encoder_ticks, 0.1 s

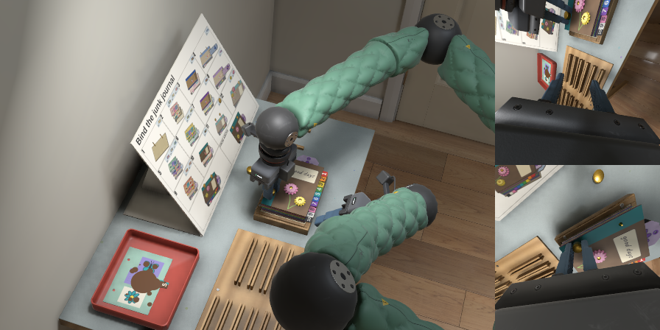R joints 95 35 -87 107 -85 94 -100, 724 -57 59, 0 0 -100, -13 -99 0, 16. L joints 137 23 -118 141 73 -78 37, 550 25 132, 70 12 -71, -70 -12 -71, 50. Torso joints 448. Base. Camera 276 971 1524, 28 -56 -78, -88 -48 3
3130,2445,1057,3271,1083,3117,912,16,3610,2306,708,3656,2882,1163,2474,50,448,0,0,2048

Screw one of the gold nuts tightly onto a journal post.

3132,2446,1053,3272,1084,3115,1219,0,3610,2306,708,3656,2882,1163,2474,50,448,0,0,2048
